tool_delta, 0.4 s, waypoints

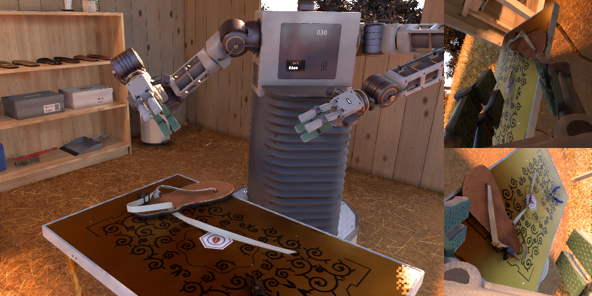R -148 278 976, 52 59 -62, -27 -57 -77, 112. L 229 277 976, -88 38 -27, 5 66 75, 52. Camera 1056, 1 33 94, 100 -2 0

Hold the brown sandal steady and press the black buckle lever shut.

R490513552521471462500 L497538573516482527500
